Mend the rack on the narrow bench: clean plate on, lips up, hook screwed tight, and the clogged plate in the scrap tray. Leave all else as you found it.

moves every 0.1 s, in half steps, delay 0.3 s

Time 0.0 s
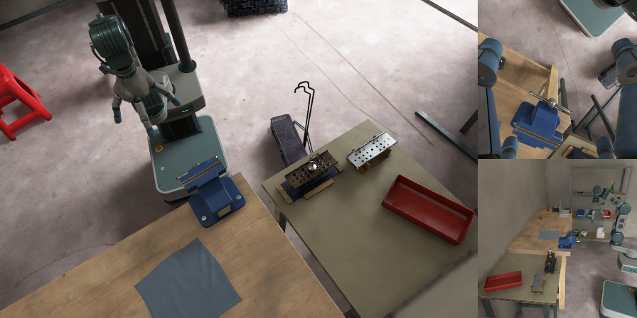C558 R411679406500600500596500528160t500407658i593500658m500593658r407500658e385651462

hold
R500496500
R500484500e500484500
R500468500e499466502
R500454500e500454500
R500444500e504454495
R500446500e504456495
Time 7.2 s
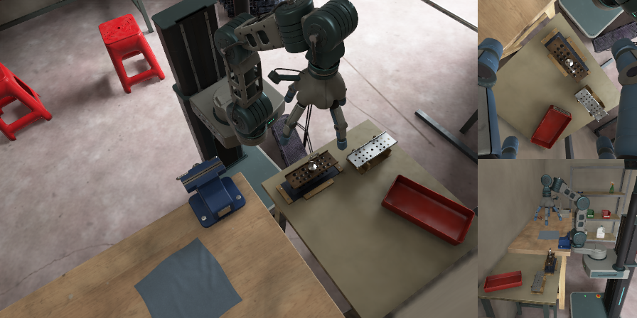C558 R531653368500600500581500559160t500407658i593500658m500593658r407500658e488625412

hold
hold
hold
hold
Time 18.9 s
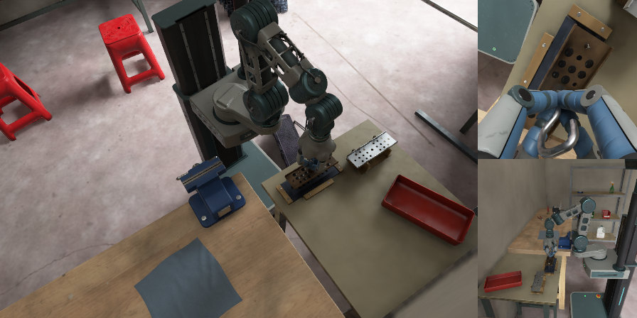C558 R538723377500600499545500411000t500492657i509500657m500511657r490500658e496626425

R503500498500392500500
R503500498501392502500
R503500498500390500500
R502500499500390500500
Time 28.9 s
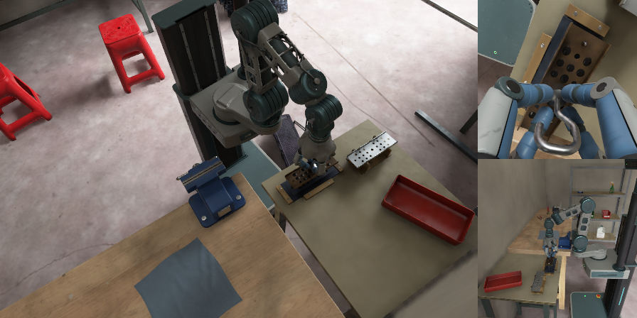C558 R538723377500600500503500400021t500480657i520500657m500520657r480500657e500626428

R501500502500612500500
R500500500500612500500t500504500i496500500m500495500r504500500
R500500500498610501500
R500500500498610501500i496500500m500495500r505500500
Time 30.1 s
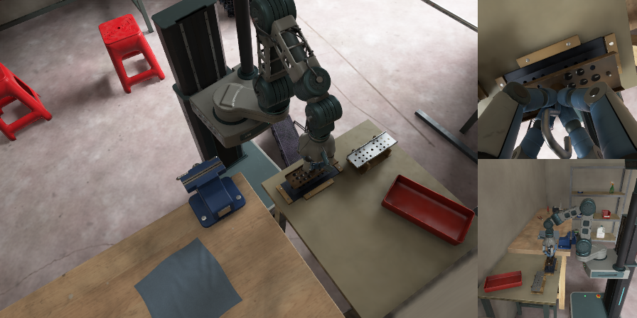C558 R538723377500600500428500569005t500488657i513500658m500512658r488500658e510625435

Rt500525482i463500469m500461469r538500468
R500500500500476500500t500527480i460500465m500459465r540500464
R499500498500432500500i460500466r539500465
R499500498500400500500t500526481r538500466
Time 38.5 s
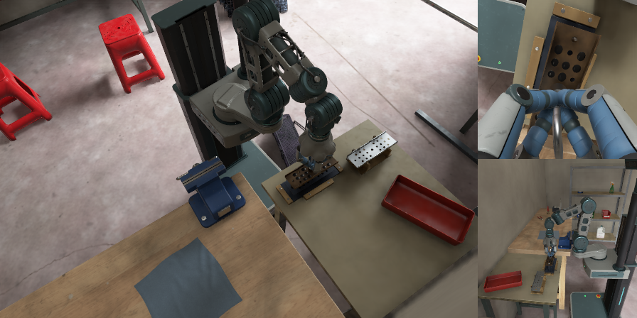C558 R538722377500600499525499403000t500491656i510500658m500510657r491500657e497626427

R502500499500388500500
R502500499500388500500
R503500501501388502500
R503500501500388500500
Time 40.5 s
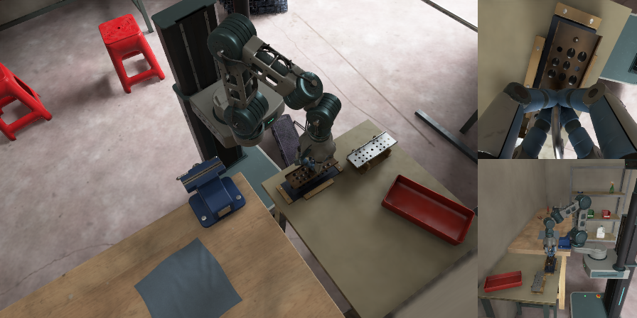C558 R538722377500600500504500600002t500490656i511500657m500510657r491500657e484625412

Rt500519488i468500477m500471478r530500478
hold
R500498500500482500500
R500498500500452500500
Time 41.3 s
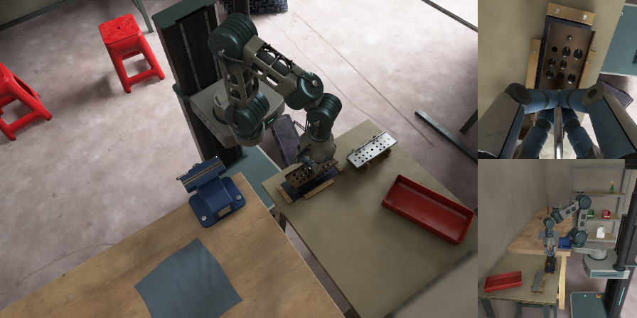C558 R538722377500600501490499599000t500490656i511500657m500509657r491500657e484625411

R499494498500436500500t500525482i459500466m500462468r538500468
R499498498500468500500t500526481i457500463m500461466r539500466
R500498500i457500464r538500467
Rt500524484i458500466m501464471r533500473
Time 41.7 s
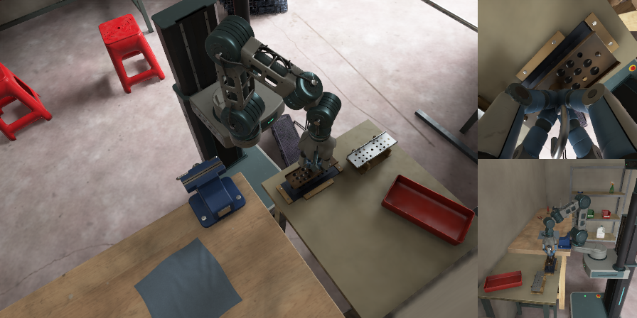C558 R538722377500600500439500580000t500490656i511500658m500509657r492500656e482625409

Rt500517490i463500473m501471479r527500479
R500498500t500516490r526500480
R500482500t500518489m500471479
R504466495
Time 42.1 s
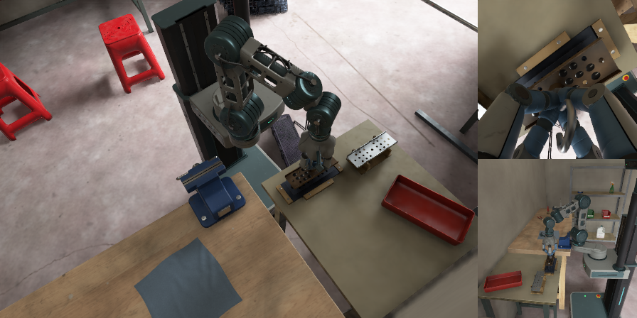C558 R538721377500600500436500577000t500491655i514500659m500509656r495500655e482625409

R523468472
R547484446
R561500427
R567506422t500520487i459500468m500468475r529500477
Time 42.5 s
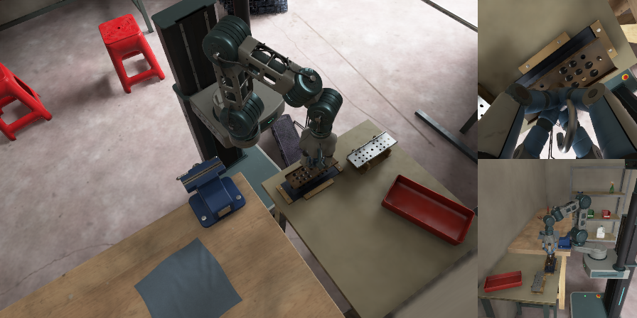C558 R540716375500600500437500577000t500491655i514500659m500509656r495500655e482625409

R568508419t500523484i456500463m500464471r533500472
R567516422t500525482i453500458m501461466r535500468
R557540432m501462467
R544564450i454500460m501462467r535500469
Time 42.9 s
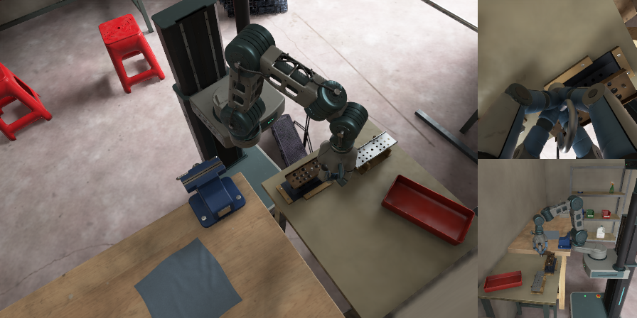C558 R553717359500600501437499577000t500491655i514500659m500509656r495500655e499627398

R524580471m501462467
R509584488
R499568498
R498546501
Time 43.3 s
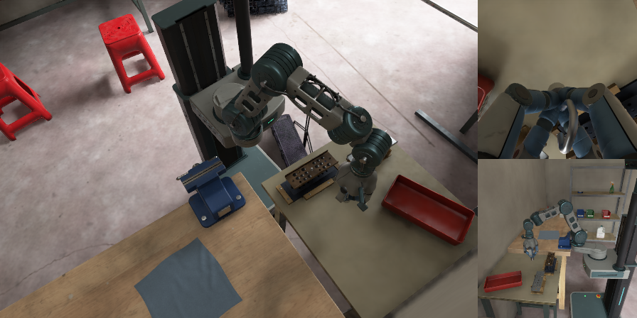C558 R563729348499600501437499577000t500491655i514500659m500508656r495500655e512634388

R499530503i453500459m501462468
R500522500
R500512500
R498508501t500519488i462500471m501470477r528500478
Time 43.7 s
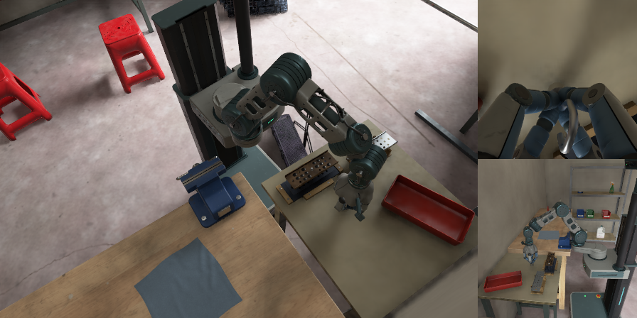C558 R563740348500600500437500577000t500491655i514500659m500508656r495500655e515637385

Rt500507497i486500493m500489494r510500494
Rt500499500i501500500m500501500r499500500
Rt500497500i503500500m500503500r497500500
Rt500495500i505500500m500505500r495500500
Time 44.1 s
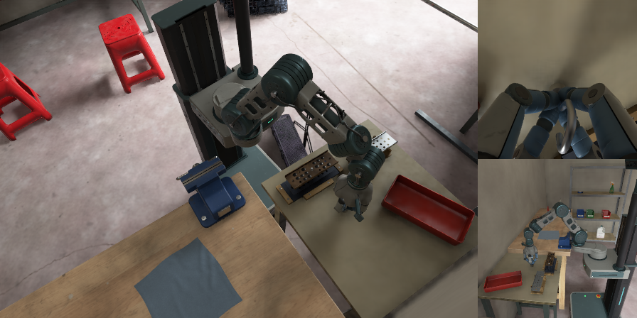C558 R563741348500600500437500577000t500491655i514500659m500509657r495500655e515637385

Rt500481501i516500498m500519500r479500501
Rt500474500i524500497m500532499r469500501
Rt500478501i518500498m500524500r472500501
Rt500489501m500513500r485500501
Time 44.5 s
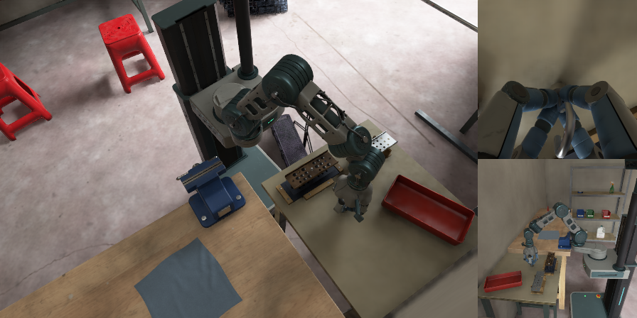C558 R563742348500600500437500577013t500484656i521500659m500515657r488500656e515637385

Ri502500500m500502501
hold
hold
hold
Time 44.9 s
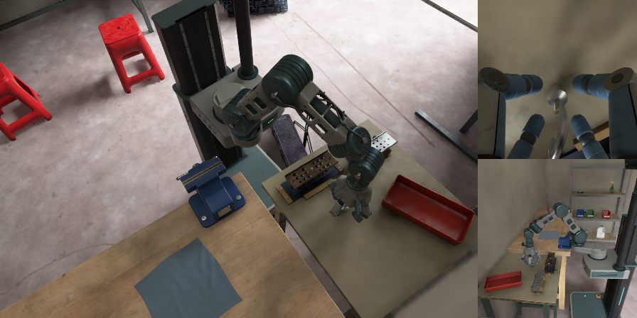C558 R563742348500600500437500577056t500462657i538500657m500538657r462500657e515637385

R500476500t500494500i506500500m500506500r494500500
R499450498t500482500i518500500m500518500r482500500
R499426498t500482500i518500500m500518500r482500500
R500414500
R498408501500502500500
R489414509500510500500
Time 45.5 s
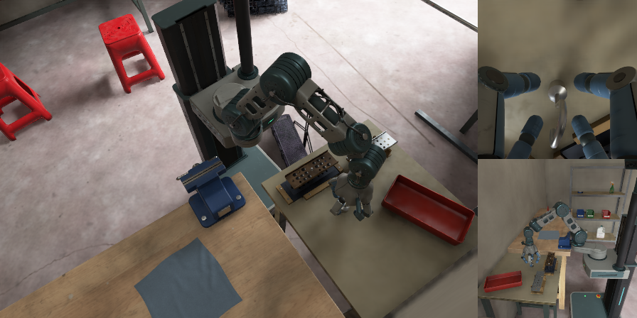C558 R563735348500600500437500577076t500452658i547500658m500547658r453500658e512635387

R459446532501534502500
R431482556501560502500
R415502568501572502500
R415506571501574502500e428480565
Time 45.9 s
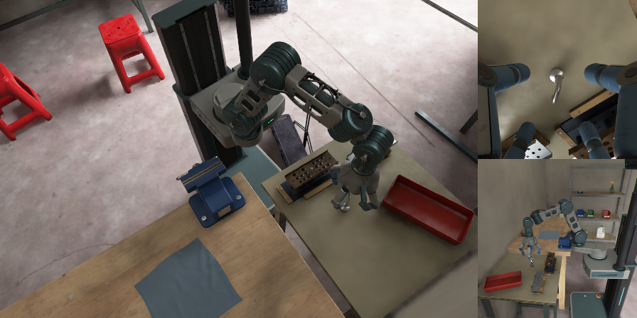C558 R561717349501600499441501581093t500444657i556500658m500556658r444500657e505630393

R416506570503572501500e429488567
R423506566503568501500
R437504550501554502500
R457504533501538502500
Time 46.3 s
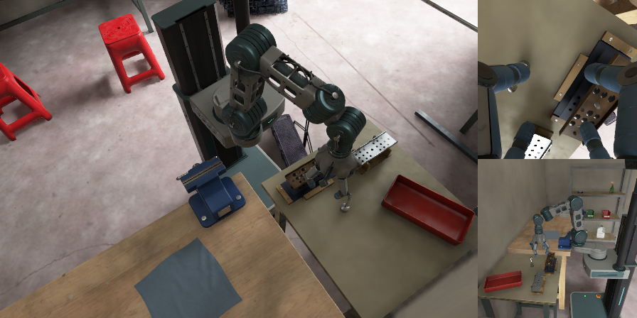C558 R544717363501600499488501599093t500444657i556500658m500556658r444500657e489625407

R478502518501520502500
R491502508501508502500
hold
hold
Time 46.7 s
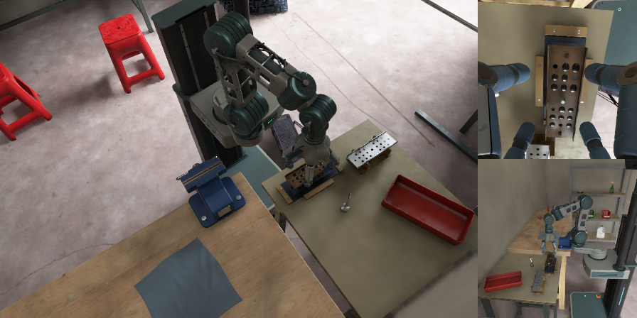C558 R533718372501600499523501597093t500444657i556500658m500556658r444500657e480626415

hold
R499520503t500499500i501500500m500502500r499500500
R499540503
R500546500m500501500
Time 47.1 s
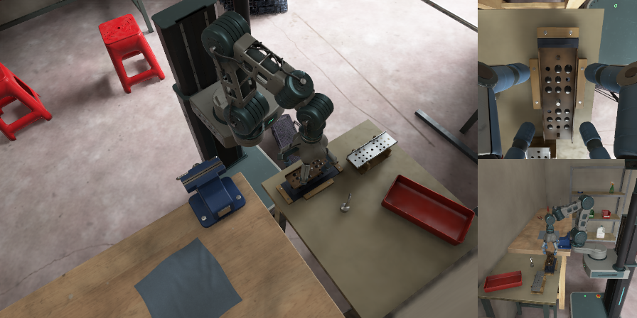C558 R532718372500600500525500597093t500444657i556500658m500556658r444500657e480626415

R500540500i501500500r499500500
R500534500
R500530500
R500518500
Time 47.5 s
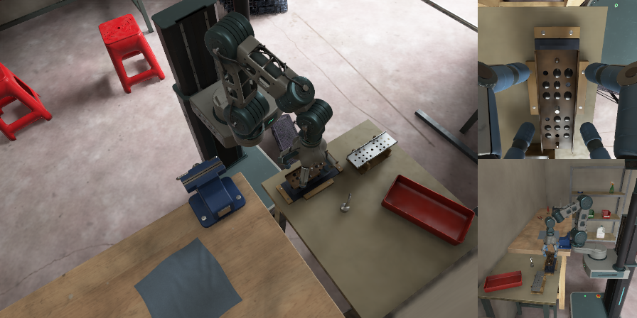C558 R532726373500600500524500597095t500443657i557500658m500557658r443500657e483625412

hold
hold
R500500500t500506500i494500500m500494500r506500500
Rt500503500i496500500m500496500r504500500
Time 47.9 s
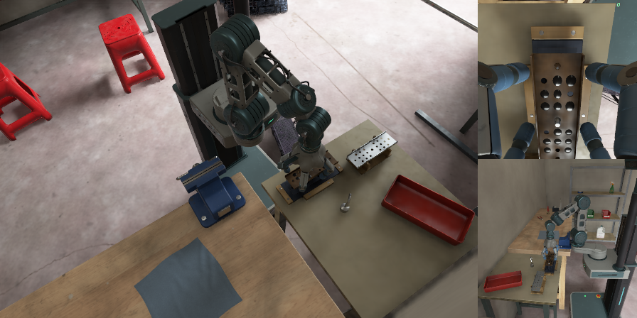C558 R532731373500600500524500597095t500443657i557500657m500557658r443500657e485625411

Rt500513498i480500497m500480497r520500497
Rt500505500i495500500m500495500r505500500
Rt500501500m500498500r501500500
Rt500512498i481500496m500480496r520500496
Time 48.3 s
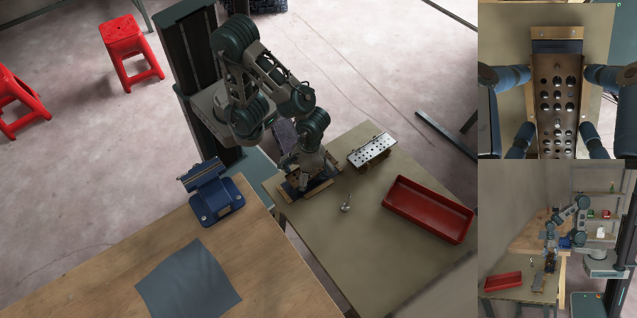C558 R532731373500600500524500597088t500447657i553500658m500553658r447500657e485625411

Rt500525493i462500487m500462487r538500487
Rt500532489i453500480m500452480r548500480
hold
Rt500529491i456500481m500455481r545500481
Rt500528491i457500482m500457482r543500482
Rt500527492i458500483m500458483r542500483
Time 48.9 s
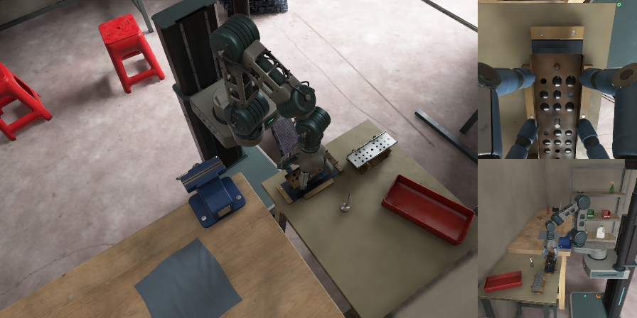C558 R532731373500600500524500597077t500452656i548500657m500548657r452500657e485625411

Rt500526492i459500483m500459483r541500484
Ri460500484m500459484
R500492500m500460484r540500484
R500480500
R500468500
R500458500
R514450496502506499500
R538448489502516499500
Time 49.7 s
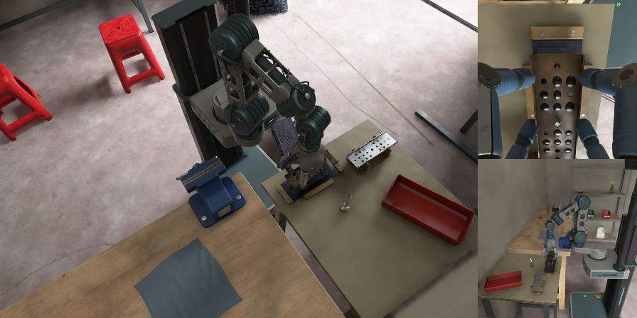C558 R532728373500600500524500597078t500452656i548500657m500548657r452500657e483625412

R567462480500526500500
R590484475499534498500
R601498473499540498500
R603500470499542498500
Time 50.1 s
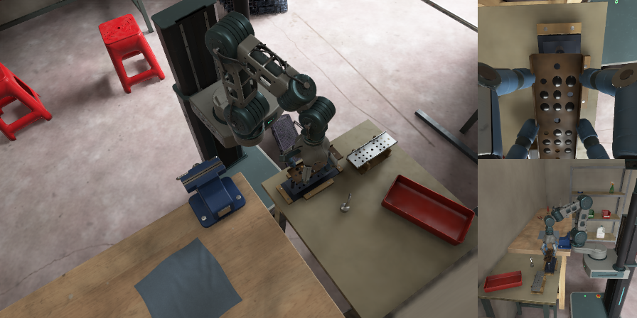C558 R537718371501600500532500595078t500452656i548500657m500548657r452500657e486625412

R603500470499542498500
R603502470498542497500t500525493
R604502471500540496500
R603500472500540496500
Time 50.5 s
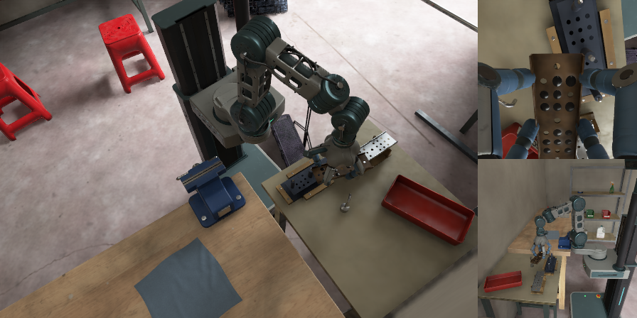C558 R558717365500600499557500582078t500452656i548500657m500548657r452500657e505627405

R602502471498542497500
R602506471498542497500
R603512470499540494500
R602520471499540494500
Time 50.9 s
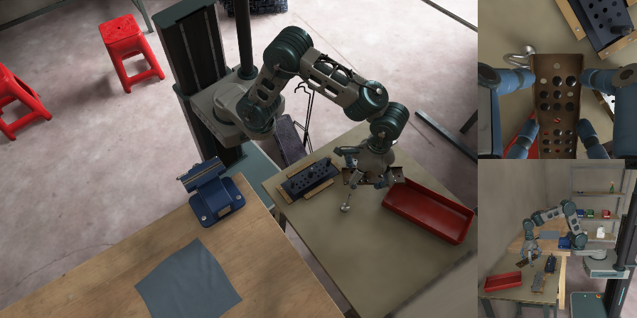C558 R579718360501600499579500561078t500452656i548500657m500548657r452500657e524633399

R599524470500540496500
R595528472498538497500
R583526475498532497500
R564520482500524496500
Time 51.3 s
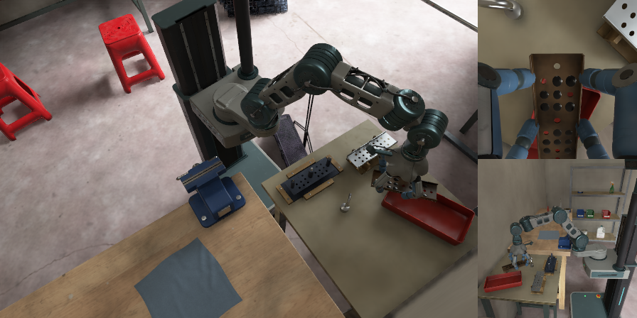C558 R601721354503600498594498535078t500452656i548500657m500548657r452500657e542646393

R539512488500516496500
R519506493
R507500496499502498500
hold
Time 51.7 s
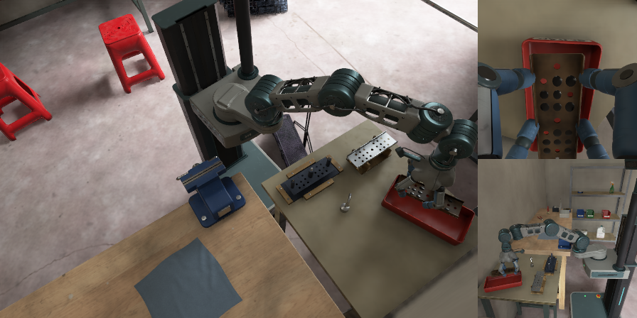C558 R616726350503600498599497515078t500452656i548500657m500548657r452500657e554662390

hold
hold
R500518500
R500542500
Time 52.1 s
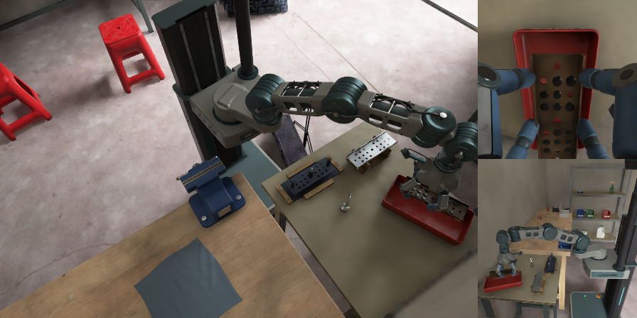C558 R618727349504600498599497513078t500452656i548500657m500548657r452500657e555664390

R500558500
R499560498500500500500
R499554498
R500544500501500502500
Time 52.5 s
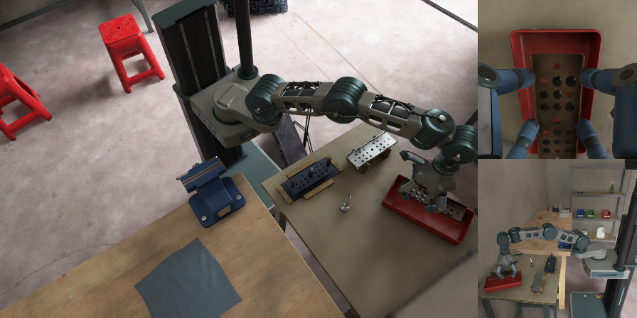C558 R618733349504600498599497513078t500452656i548500657m500548657r452500657e555664390

R500532500
R500526500t500519496i469501490m500469490r531501490
R500516500t500506499i489500498m500489498r511500498
Rt500499500i501500500m500501500r499500500
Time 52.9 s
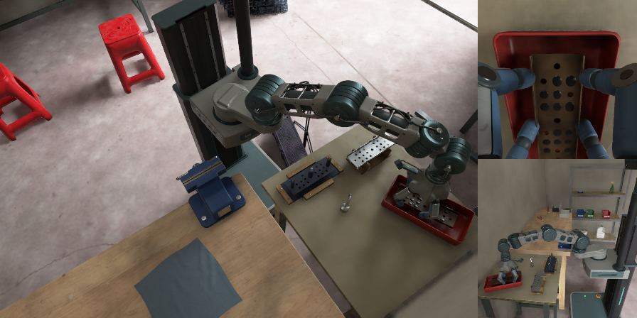C558 R618743349503600498599498513078t500452656i548500657m500548657r452500657e556668389

R500504500t500497500i503500500m500503500r497500500
Rt500496500i505500500m500505500r496500500
Rt500495500i507500500m500506500r495500500
Rt500494501i507500501m500506500r495500500
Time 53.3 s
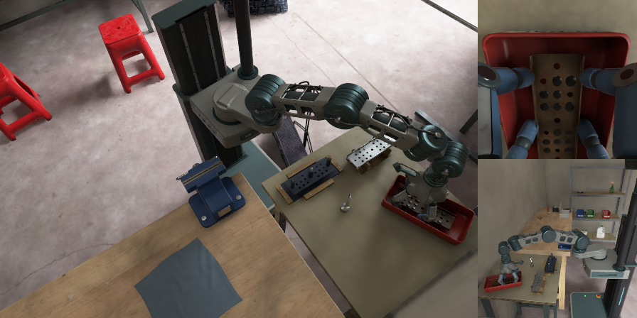C558 R618746349503600499599497513081t500450657i549500657m500550658r450500657e556669388

Rt500495501i507500501m500503500r497500500
R500488500t500496501i506500501r499500500
R500464500t500497501m500499500
R499430503500500500500t500501500i502500500
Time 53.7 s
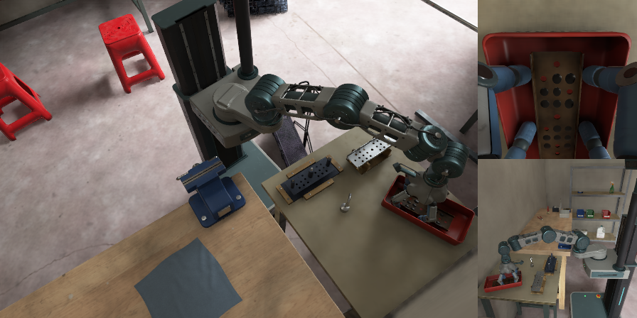C558 R618746349503600498599497513092t500445657i554500657m500556658r445500657e556669388

R496406505t500502500i498500500
R485414521501486502500t500501500i499500500m500501500r498500500
R467442546499464503500
R450468568499446503500e444404534
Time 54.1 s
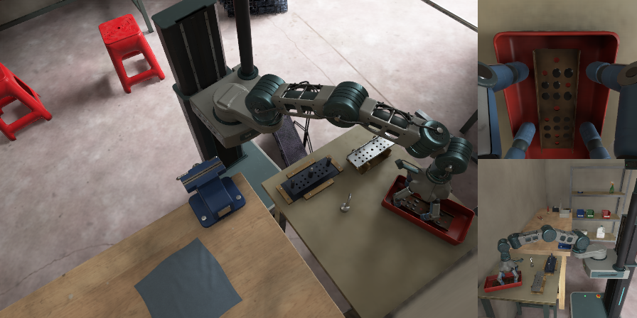C558 R618736349503600498599498513095t500442658i559500658m500556658r444500657e555665389

R439482584499434503500m500501500
R432490591502426503500
R430494597502422503500
R430494597502422503500
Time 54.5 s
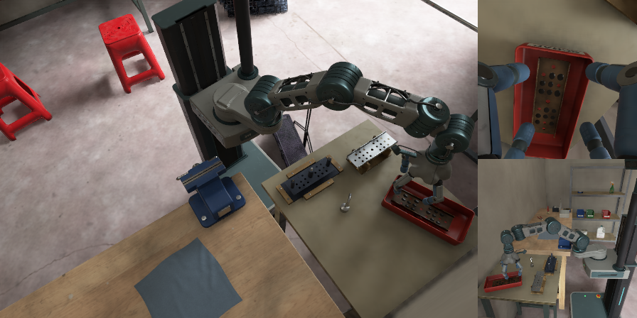C558 R610725359502600498592499540095t500443658i558500658m500557658r443500657e544647396

R432494591500424504500
R437494585500430504500
R452496567502446503500
R469498545502464503500
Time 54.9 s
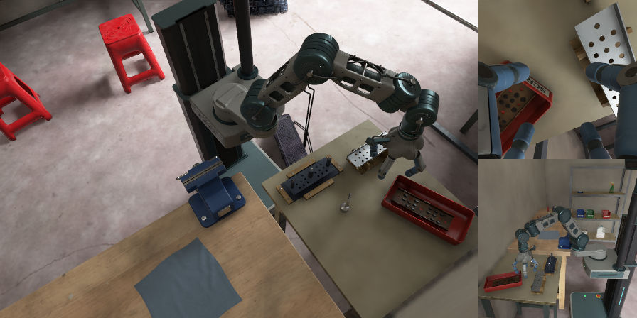C558 R596724379502600499556500583095t500443658i558500658m500557657r443500657e529634405

R485500521502482503500
R495502510
R499500503501498502500
hold
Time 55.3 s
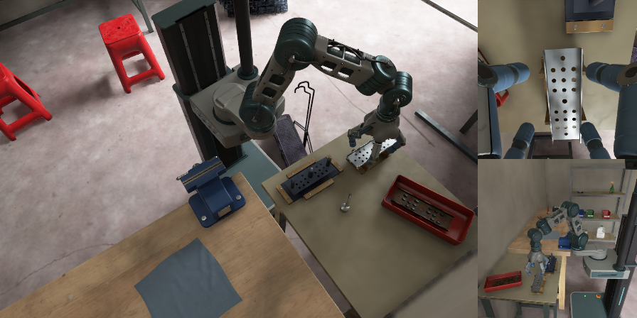C558 R587723391501600499525501597095t500443658i558500658m500557657r443500657e522630409

R500500500
hold
hold
R500512500
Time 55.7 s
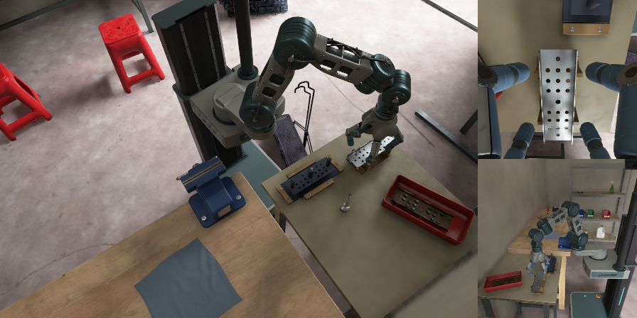C558 R586723392500600500523500597095t500443658i558500658m500557657r443500657e522630409

R497532499
R497544499
R497542499
R498536501
R500532500
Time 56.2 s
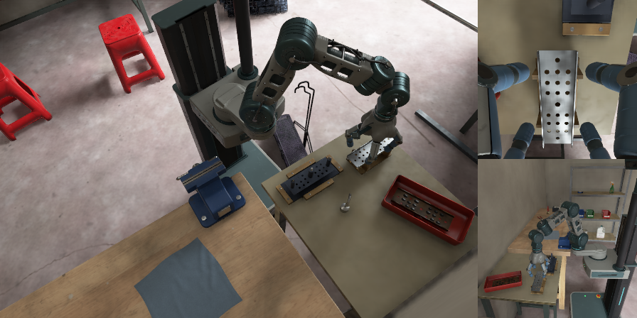C558 R586727392499600500523500597095t500443658i558500658m500557657r443500657e524631408

R500524500
hold
hold
Rt500501500i499500500m500499500r501500500
